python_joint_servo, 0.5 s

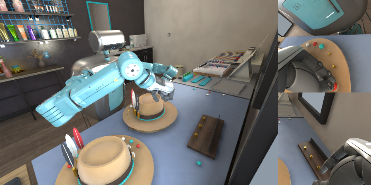R joints 107 62 -66 93 105 -75 22, 561 -260 1063, -14 40 -91, 94 34 0, 9, tips 16 30 124, 16 64 125, 7 44 74. L joints 85 34 -70 97 112 -93 -77, 436 111 860, 1 0 -100, 77 64 1, 0, tips 16 -43 124, 24 -50 125, 7 -48 124. Torso joints 187. Base. Camera 666 -708 1320, -37 82 -44, 92 39 -6
right.servo_j([1.875, 1.077, -1.156, 1.620, 1.837, -1.303, 0.388])
right.gripper.move(0.009)
right.move_thumb(0.016, 0.030, 0.124)
right.move_index(0.016, 0.064, 0.125)
right.move_middle(0.007, 0.044, 0.074)
left.servo_j([1.490, 0.597, -1.219, 1.699, 1.954, -1.629, -1.340])
left.gripper.move(0.000)
left.move_thumb(0.016, -0.043, 0.124)
left.move_index(0.024, -0.050, 0.125)
left.move_middle(0.007, -0.048, 0.124)
torso.move(0.187)
base.move(0.000, 0.000, 0.000)

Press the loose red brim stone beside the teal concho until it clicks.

right.servo_j([1.879, 1.077, -1.154, 1.622, 1.837, -1.306, 0.391])
right.move_thumb(0.015, 0.030, 0.124)
left.servo_j([1.496, 0.601, -1.209, 1.704, 1.967, -1.640, -1.327])
left.gripper.move(0.005)
left.move_thumb(0.015, -0.034, 0.124)
left.move_index(0.025, -0.059, 0.126)
left.move_middle(0.007, -0.059, 0.125)
torso.move(0.186)
